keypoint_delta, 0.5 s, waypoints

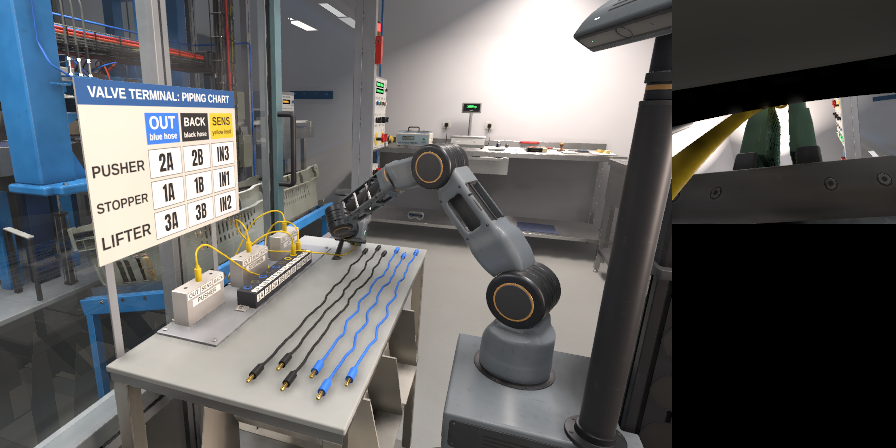R 69 383 1262, 30 53 79, -94 1 35, 11. Base. Camera 408, 0 26 97, 100 -1 0

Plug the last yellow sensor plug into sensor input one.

R510383543482579411507579412 B500500500
